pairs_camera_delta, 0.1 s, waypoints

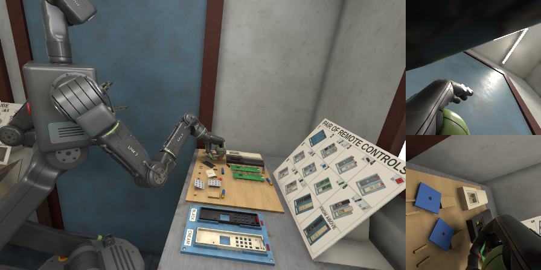R 73 114 936, 24 97 -8, 90 -19 38, 0, tips 18 38 107, 19 50 107, 6 44 68, -10 41 61, -21 40 55. L -379 -174 923, 85 -50 13, 43 83 35, 96, tips 15 12 123, 21 -106 124, 4 -106 125, -13 -107 122, -28 -104 102. Base. Camera 435, 8 -94 -33

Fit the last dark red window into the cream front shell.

R: position x=-1 y=+6 z=+2 rotation rx=+0.1 ry=-0.1 rz=-0.1 thumb thumb_x=+0 thumb_y=+3 thumb_z=-2 index index_x=+1 index_y=-2 index_z=-1 middle middle_x=+0 middle_y=+0 middle_z=+1 ring ring_x=+0 ring_y=+0 ring_z=+0 little little_x=+0 little_y=+0 little_z=+0 | L: position x=+0 y=-1 z=+0 rotation rx=-0.6 ry=-0.3 rz=+0.5 thumb thumb_x=+0 thumb_y=+0 thumb_z=+0 index index_x=+0 index_y=+0 index_z=+0 middle middle_x=+0 middle_y=+0 middle_z=+0 | base forward=+0 left=+0 turn_left=+0.1
